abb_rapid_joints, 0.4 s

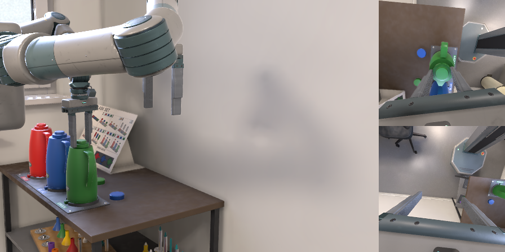R joints 108 76 -84 131 -71 105 -122, 397 -390 445, 0 0 -100, 0 100 0, 128. L joints 109 36 -128 139 80 -61 -154, 401 178 236, 0 0 -100, -96 -27 0, 56. Torso joints 810. Base. Camera -243 -1421 626, 57 80 -19, 82 -58 2
T_ROB_R: MoveAbsJ [107.9,75.9,-83.6,131.5,-70.7,104.8,-121.8], vmax, fine, tool0;
T_ROB_R: g_MoveTo 128.0;
T_ROB_L: MoveAbsJ [108.8,36.4,-128.0,139.1,79.6,-61.4,-154.0], vmax, fine, tool0;
T_ROB_L: g_MoveTo 55.8;
Set_torso [809.6];
Set_base [0.0,0.0,0.0];

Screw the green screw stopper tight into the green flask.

T_ROB_R: MoveAbsJ [107.9,75.9,-83.6,131.5,-70.6,104.8,-121.7], vmax, fine, tool0;
T_ROB_L: MoveAbsJ [108.6,36.3,-128.0,139.2,79.3,-61.4,-153.7], vmax, fine, tool0;
T_ROB_L: g_MoveTo 72.8;
